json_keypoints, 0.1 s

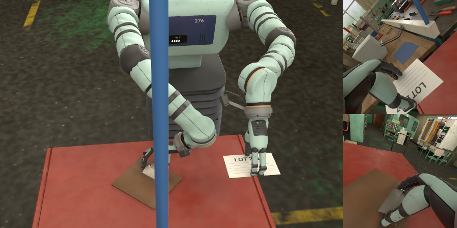R 566 -163 18, 30 -33 -90, -65 -76 7, 68, tips 14 -3 106, 18 77 106, 4 80 105. L 737 68 202, 1 -3 -100, -100 0 -1, 58, tips 13 -5 105, 18 -74 105, 3 -75 105. Camera 1402 -209 909, -78 9 -63, 11 99 0
{"right": {"points": [530.4, -123.4, 125.1, 594.6, -130.1, 14.8, 537.1, -196.7, 20.7], "thumb": [13.7, -2.5, 105.6], "index": [18.3, 77.0, 105.8], "middle": [3.9, 79.6, 105.4]}, "left": {"points": [735.3, 72.4, 321.5, 698.0, 68.2, 201.1, 775.7, 68.4, 202.1], "thumb": [12.9, -4.6, 104.9], "index": [18.2, -74.3, 105.3], "middle": [3.3, -75.4, 105.2]}}

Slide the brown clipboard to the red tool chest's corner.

{"right": {"points": [530.6, -123.5, 123.2, 589.0, -136.9, 13.3, 542.7, -190.5, 18.2], "thumb": [12.7, 8.4, 106.6], "index": [17.3, 70.0, 105.8], "middle": [3.8, 75.6, 105.4]}, "left": {"points": [735.8, 72.3, 321.4, 705.9, 68.2, 201.1, 768.7, 68.4, 201.9], "thumb": [13.7, -19.4, 104.4], "index": [17.8, -65.5, 105.3], "middle": [3.2, -70.0, 104.9]}}
